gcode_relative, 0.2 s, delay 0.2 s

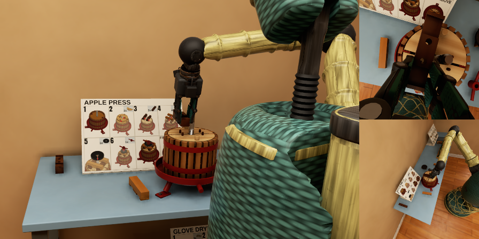R 614 -121 281, 27 -11 -96, -34 -94 1, 29. Camera -387 574 591, 80 -54 -26, -55 -83 5

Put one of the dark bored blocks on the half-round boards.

G91 G1 X-0.7 Y-0.1 Z-4.4 A-0.1 B-0.1 C0.0 S0.0
